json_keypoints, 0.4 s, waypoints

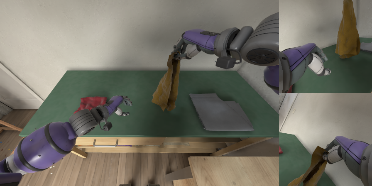R 442 -139 514, 41 24 -88, 76 44 48, 0, tips 17 50 121, 24 57 126, 4 50 124, -13 49 122. L 380 56 266, 21 -51 -83, -92 19 -35, 32, tips 15 -23 125, 21 -70 125, 4 -70 125, -12 -70 121. Base. Head 0 49. Camera 90 0 717, 66 0 -75, 0 -100 0
{"right": {"points": [392.2, -167.5, 620.0, 434.2, -143.6, 509.7, 449.4, -134.9, 519.2], "thumb": [16.8, 49.8, 120.7], "index": [23.6, 57.4, 126.3], "middle": [3.9, 50.5, 123.8], "ring": [-12.7, 48.9, 121.7]}, "left": {"points": [355.4, 117.9, 366.0, 356.5, 61.1, 257.2, 403.9, 51.1, 275.1], "thumb": [15.2, -23.4, 124.8], "index": [20.7, -69.8, 125.5], "middle": [4.1, -70.2, 125.4], "ring": [-12.4, -70.1, 121.4]}, "base": [0.0, 0.0, 0.000], "head": [0.001, 0.851]}

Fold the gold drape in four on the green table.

{"right": {"points": [400.7, -146.1, 637.6, 445.2, -129.2, 527.1, 461.6, -122.6, 536.5], "thumb": [18.8, 69.7, 109.7], "index": [19.4, 35.4, 116.2], "middle": [4.9, 44.4, 120.8]}, "left": {"points": [362.4, 135.3, 370.0, 360.6, 70.5, 265.9, 407.2, 60.8, 283.5], "thumb": [15.0, -23.5, 124.8], "index": [20.7, -69.7, 125.5], "middle": [4.1, -69.3, 125.4], "ring": [-12.4, -70.0, 121.4]}, "base": [0.0, 0.1, 0.000]}
